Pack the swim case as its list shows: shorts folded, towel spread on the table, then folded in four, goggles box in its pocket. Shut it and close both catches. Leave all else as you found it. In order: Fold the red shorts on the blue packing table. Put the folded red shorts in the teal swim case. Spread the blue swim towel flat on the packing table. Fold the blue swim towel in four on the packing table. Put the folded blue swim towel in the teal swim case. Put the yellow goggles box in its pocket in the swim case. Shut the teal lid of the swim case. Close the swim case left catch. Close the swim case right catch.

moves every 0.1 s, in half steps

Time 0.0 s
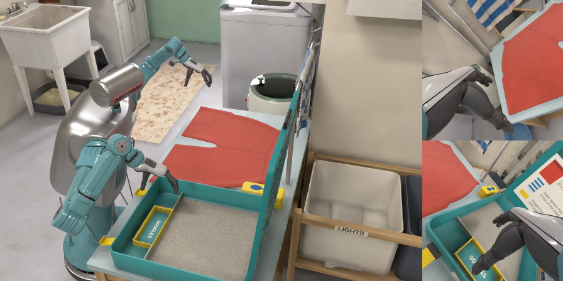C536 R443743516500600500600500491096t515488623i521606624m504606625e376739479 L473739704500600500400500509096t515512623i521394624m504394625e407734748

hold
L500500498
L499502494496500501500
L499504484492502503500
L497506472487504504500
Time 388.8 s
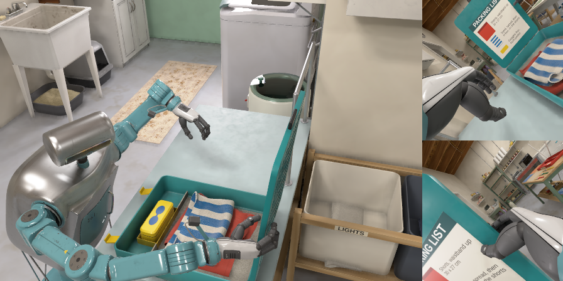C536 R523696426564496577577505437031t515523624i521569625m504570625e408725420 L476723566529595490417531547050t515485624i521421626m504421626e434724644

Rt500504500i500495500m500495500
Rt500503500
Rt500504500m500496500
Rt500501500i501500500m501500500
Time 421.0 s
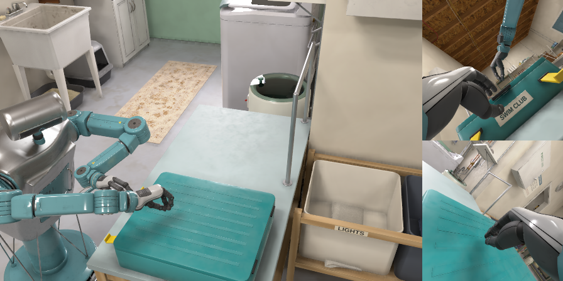C536 R451739488538590523577456546000t515542624i522552626m504553625e345702456 L412756518574549454459587526034t515477624i521429625m504428625e413736599

R506514509498506502500 L502518536e507544531
R506514509498508502500 L503518540e506546537
R508512509498508502500 L504518544500498498500e506532537
R508512509498508502500 L503518542500496498500e504530534
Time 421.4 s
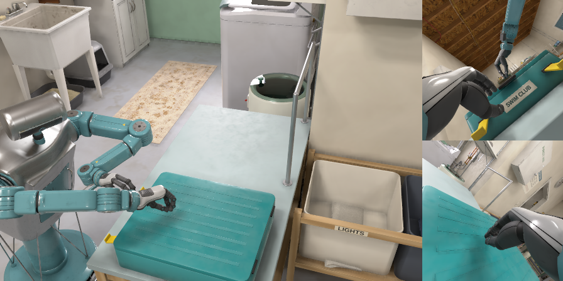C536 R452741490537591520580458543000t515542624i522552626m504553625e346700458 L413760526575548455459588525034t515477624i521429625m504428625e415744606

R506512509498506502500 L504516536498496498500e502536534
R506512509498506502500 L506514534e501540538
R505512507499508504500t501503499 L505514532e499540541
R506512509 L505512528e497538541
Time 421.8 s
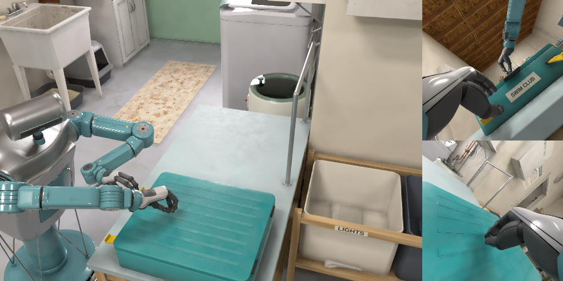C536 R454744492536592517583460539000t515542624i522552626m504553625e347698461 L414763533576547455459588523034t515477624i521429625m504428625e415752614

R504510510498506502500 L505510528e495534541
R505510507498506502500 L509510527e493528542
R505510507498506502500 L511510527e495520539
R505510505 L510510523e494516538
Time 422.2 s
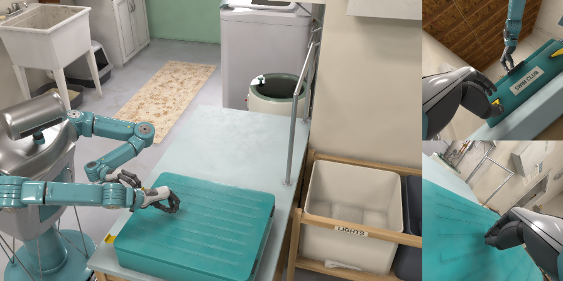C536 R455746493535592515585462536000t515542624i522551626m504553625e349697464 L415765539576547456459588523034t515477624i521429625m504428625e414758623

R503508506498504502500 L510510523e494514538
R503506504498504502500 L510510523
R503506504500504500500 L512508520
R502504502500502500500 L508506511
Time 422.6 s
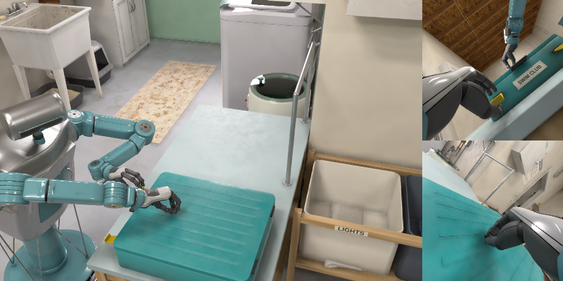C536 R455748494535593514586462534000t515542624i522551626m504553625e349696466 L418767543576547455459588523034t515477624i521429625m504428625e413760630

hold
hold
hold
R500504500
R500508500
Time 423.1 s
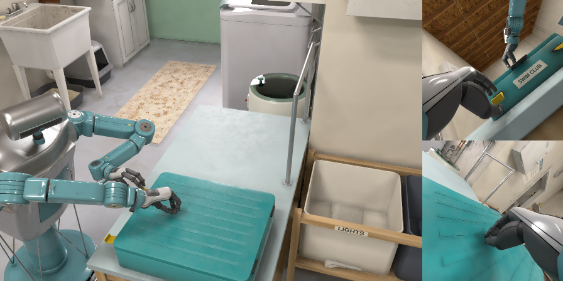C536 R455748494535593513586463534000t515542624i522551626m504553625e350696466 L418767544576547455459588523034t515477624i521429625m504428625e413760631

R500514500
R500514500
R498518500t501508497i499493497m500498499
R500520502t503520490i498485493m501494497
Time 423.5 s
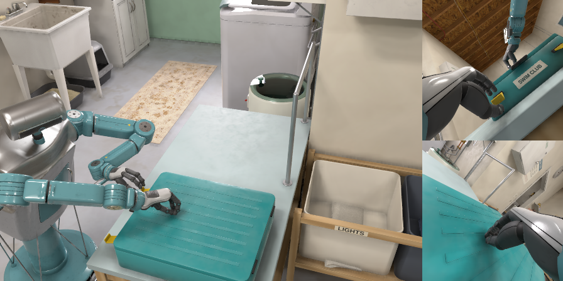C536 R455749494536593513586462534000t514545623i522552626m504552624e350696466 L418767544576547455459588523034t515477624i521429625m504428625e412760631

R502520502t504530483i497477488m501490495
R502518502t505529483m501490495
hold
Rt506525485
Ri498481489
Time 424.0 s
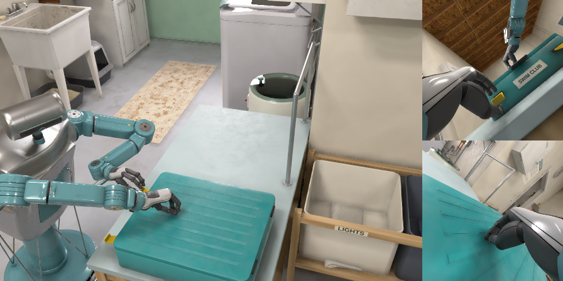C536 R455750494536592514586462534000t513550621i521548624m505553625e350697466 L418767544576547455459588523034t515477624i521429625m504428625e412760631

Ri498480489
R502518498t507526486 L506500497
R501520496i498480489 L509500494
R501524496t506525485i498481489 L513500494
Rt505519489i499485493m499492496 L513502494
